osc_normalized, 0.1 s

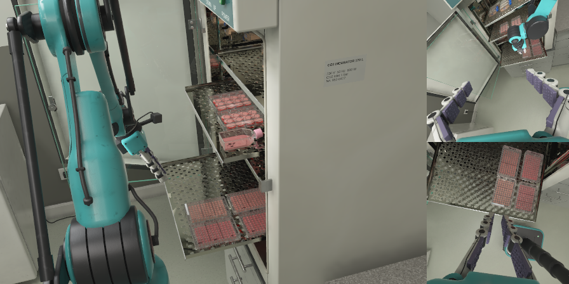R 546 -294 162, 0 -39 -92, -100 0 0, 19. L 556 99 500, 36 -78 -52, -92 -22 -31, 116. Camera -443 -240 815, 85 -18 -50, -25 -97 -7

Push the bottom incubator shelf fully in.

[0.068, 0.029, -0.121, 0.005, 0.001, -0.002, 0.74, 0.000, 0.000, 0.000, 0.000, 0.000, 0.000, -1.00]
